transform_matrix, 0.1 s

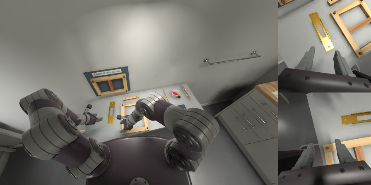R 281 114 141, -3 54 -84, 100 7 1, 57. L 363 304 166, 44 -31 -84, -57 -82 0, 52. Base. Camera 15 -2 943, 59 -3 -80, -6 -100 0
right matrix: -0.060 0.998 -0.032 0.281 0.836 0.068 0.544 0.114 0.545 0.006 -0.838 0.141; gripper: 0.057
left matrix: 0.695 -0.568 0.441 0.363 -0.478 -0.823 -0.306 0.304 0.537 0.002 -0.844 0.166; gripper: 0.052
base: 0.000 0.000 0.000

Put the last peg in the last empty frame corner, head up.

right matrix: -0.059 0.998 -0.038 0.280 0.837 0.070 0.543 0.114 0.545 0.000 -0.839 0.153
left matrix: 0.696 -0.567 0.441 0.363 -0.478 -0.823 -0.305 0.304 0.536 0.001 -0.844 0.166
